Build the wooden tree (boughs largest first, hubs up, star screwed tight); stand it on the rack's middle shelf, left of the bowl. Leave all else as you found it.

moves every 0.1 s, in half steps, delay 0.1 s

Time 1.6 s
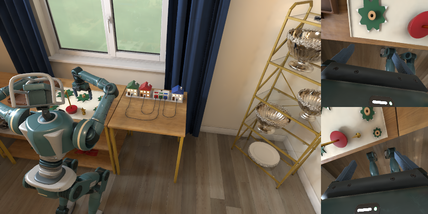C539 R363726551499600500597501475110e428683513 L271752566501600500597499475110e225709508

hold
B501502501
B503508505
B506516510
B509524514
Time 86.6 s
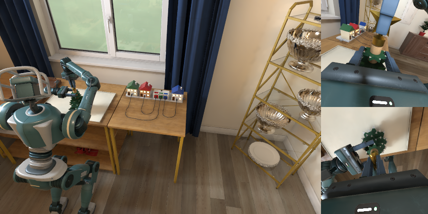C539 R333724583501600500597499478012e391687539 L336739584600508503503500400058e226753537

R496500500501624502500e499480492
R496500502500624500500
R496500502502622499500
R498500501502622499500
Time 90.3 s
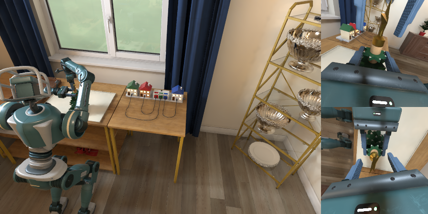C539 R333725583499600500460500592074e387670530 L336740584600508503503500400058e226753537

R500502500500382500500
R498502501500382500500e505516511
R498502501500384500500
R498500501500384500500
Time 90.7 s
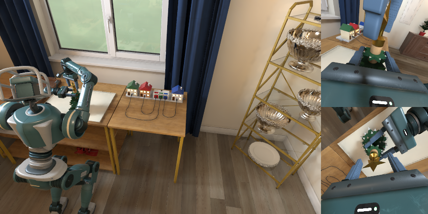C539 R333725583499600500406499533074e389674533 L336740584600508503503500400058e226753537

R500502500500382500500
R500502500500382500500
R500502500500382500500
R500500500500384500500
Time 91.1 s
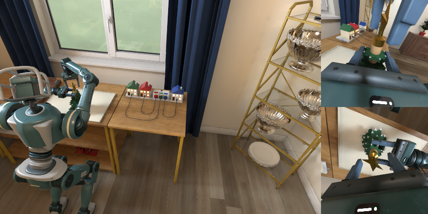C539 R333725583499600500412499452074e391678535 L336740584600508503503500400058e226753537

R500502500498384501500
R500502500497384499500e500512504
R500502500500384500500
R498500501500386500500
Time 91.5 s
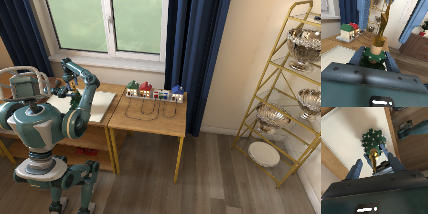C539 R333726583500600499478499402074e391682537 L336740584600508503503500400058e226753537

R501502502500384500500
R498502501500384500500
R500502500498382501500
R500502500497382499500
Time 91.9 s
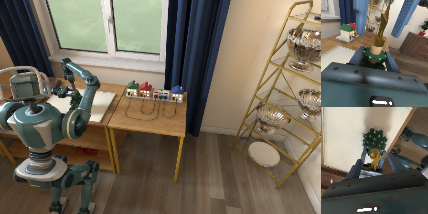C539 R333726583500600500556500417074e392685538 L336740584600508503503500400058e226753537

R500502500499382498500
R500500500500384500500
R501502502498386501467
R501502502498398501500e501504502
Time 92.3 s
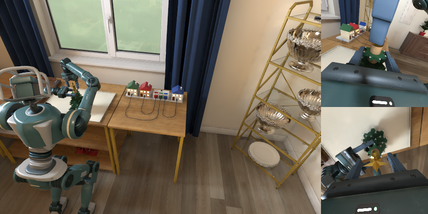C539 R333726583500600500599500487074e392688540 L336740584600508503503500400058e226753537

R500502500500418500460
R500500500500450500460
R500500500500480500460
R498500501500498500460
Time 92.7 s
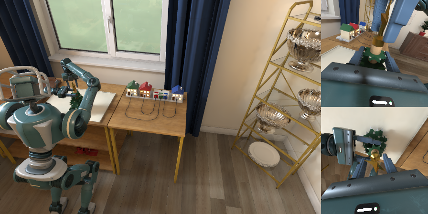C539 R333726583500600500590500545043e392689540 L336740584600508503503500400058e226753537

R500500500500502500466
hold
R497500499500500500500
hold
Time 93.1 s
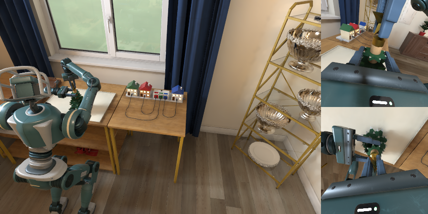C539 R333726583500600500589500545013e392689540 L336740584600508503503500400058e226753537

R497500499500504500500
R497500499500528500500
R497500499500558500500
R497500499500590500500
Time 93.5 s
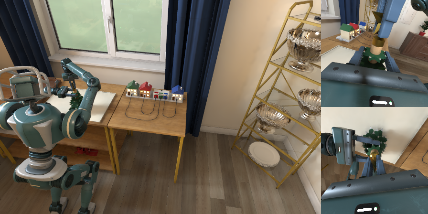C539 R333726583500600500592500539012e392689540 L336740584600508503503500400058e226753537

R497500499500612500500
R496500500500622500500
R496500500502622499500
R497500499502622499500
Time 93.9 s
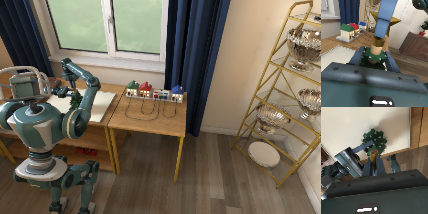C539 R333726583500600499595500468012e392687539 L336740584600508503503500400058e226753537

R497502499502622499500e499482492
R497502499500624500500
R496500500500624500500
R496500500500624500500
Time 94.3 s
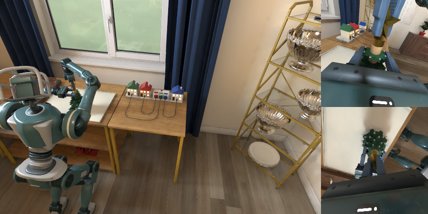C539 R333726583500600500538500407012e392684538 L336740584600508503503500400058e226753537

R496502500500622500500
R497502499502624499500e497478488
R498502501502624499500
R498500501500624500500
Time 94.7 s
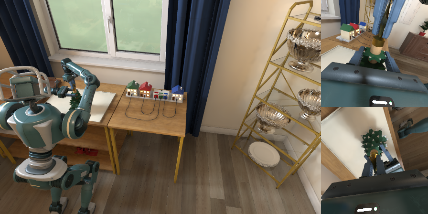C539 R333726583500600499454499411012e391681537 L336739584600508503503500400058e226753537

R496500502501624502500
R498500501502624499500
R498500501502624499500e492476486
R498500501500624500500
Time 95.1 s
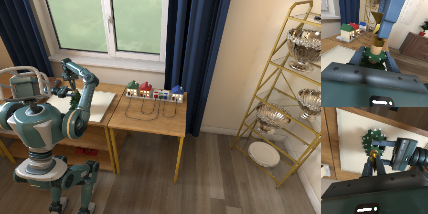C539 R333726583500600500402500478012e390677535 L336739584600508503503500400058e226753537

R498500501500620500500
R498500501500622500500
R498500501502620499500
R498500501502620499500e484474483
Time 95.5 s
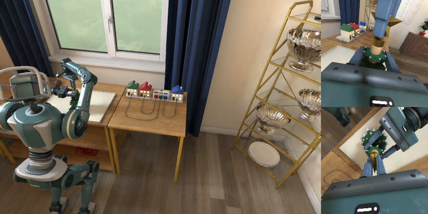C539 R333726583499600500421500561012e389673532 L336740584600508503503500400058e226753537

R500500500500622500500
R500500500500622500500
R500500500500620500500
R498500501500606500500
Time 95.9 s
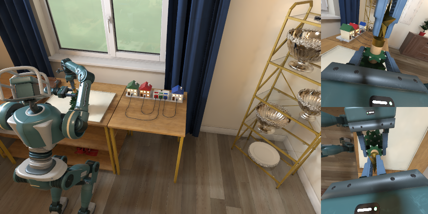C539 R333726583499600500495500600012e386668529 L336740584600508503503500400058e226753537

R498498501500586500500
R498498501500552500500
hold
R500498500500504500500
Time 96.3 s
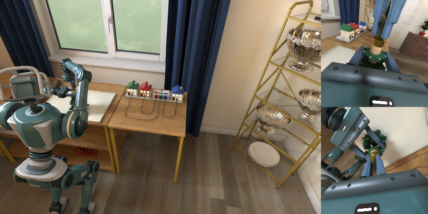C539 R333726583500600500553500585012e383666527 L336740584600508503503500400058e226753537

hold
hold
R500498500500494500540
R500498500500488500540
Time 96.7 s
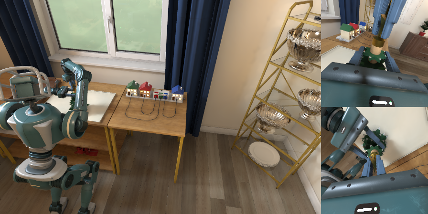C539 R333726583500600500555500584012e383665527 L336740584600508503503500400058e226753537

R500500500499478498540
R501502502499466498540
R501502502500448500538
R501502502500428500500
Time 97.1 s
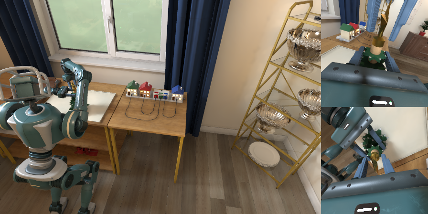C539 R333726583500600500541500591044e383666527 L336740584600508503503500400058e226753537

R500502500500406500500e510512508
R498500501500392500500
R500500500498386501500
R501502502498384501500
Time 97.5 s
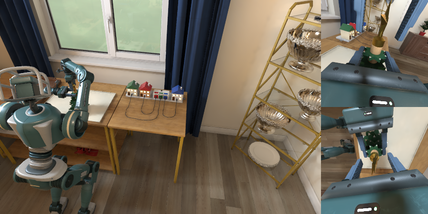C539 R333726583500600501479499598073e386669529 L336740584600508503503500400058e226753537

R501502502500384500500
R498500501500382500500
R498500501500384500500
R498500501500382500500
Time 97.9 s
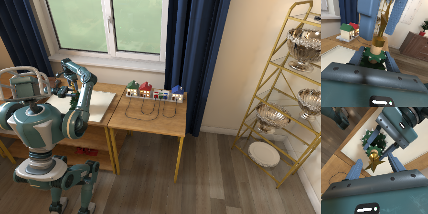C539 R333726583499600500414499550073e389674532 L336740584600508503503500400058e226753537

R501500502500384500500e506514508
R500502500500382500500
R500500500500382500500
R498500501498384501500
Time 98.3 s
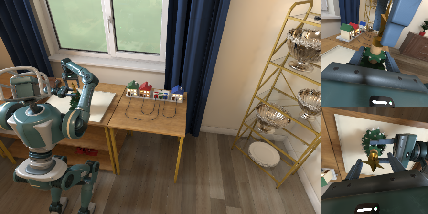C539 R333726583499600500405499469073e390677535 L336740584600508503503500400058e226753537

R498500501497384499500
R498502501500384500500
R500502500500384500500
R502500499500384500500
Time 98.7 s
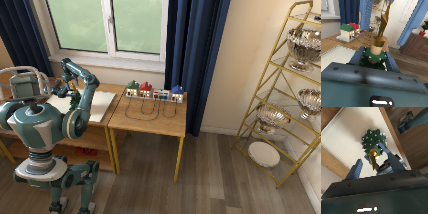C539 R333726583500600500460499409073e391682537 L336740584600508503503500400058e226753537

R500500500498384501500e502508504
R500500500498382501500
R500500500500382500500
R499502498500382500500
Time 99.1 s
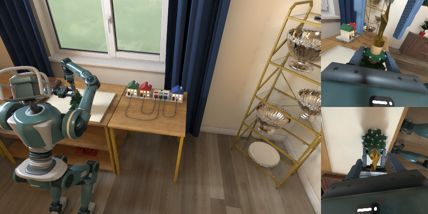C539 R333726583500600499541500409073e392684538 L336740584600508503503500400058e226753537

R500502500500384500500
R500500500499384498500
R500500500497384499500
R500500500498384501467
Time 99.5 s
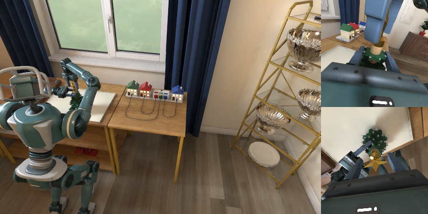C539 R333726583500600500595500469073e392687539 L336740584600508503503500400058e226753537

R501500502500398500500
R501500502500416500460
R500502500500450500460
R500502500500482500460
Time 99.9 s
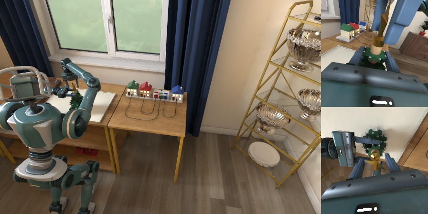C539 R333726583500600500591500541054e392690540 L336740584600508503503500400058e226753537

R500500500500498500460
R498500501500500500464
hold
R497500499
